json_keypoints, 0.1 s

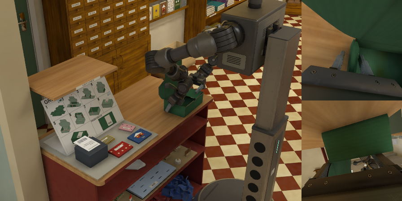R 441 -91 79, 1 97 -25, -100 2 1, 110. L 447 98 30, 47 -2 -88, -3 -100 1, 43. Base. Camera -655 1751 1213, 52 -69 -50, -80 -60 0
{"right": {"points": [439.6, -206.9, 108.0, 506.4, -91.8, 77.9, 376.4, -89.4, 79.4]}, "left": {"points": [390.1, 100.1, 136.0, 445.7, 66.7, 30.3, 447.4, 129.4, 30.0]}, "base": [0.0, 0.0, 0.000]}

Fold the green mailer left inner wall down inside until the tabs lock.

{"right": {"points": [438.9, -208.3, 105.9, 505.8, -93.5, 74.9, 375.8, -91.1, 75.8]}, "left": {"points": [390.5, 101.4, 135.9, 446.6, 88.0, 30.1, 447.2, 110.7, 30.0]}}
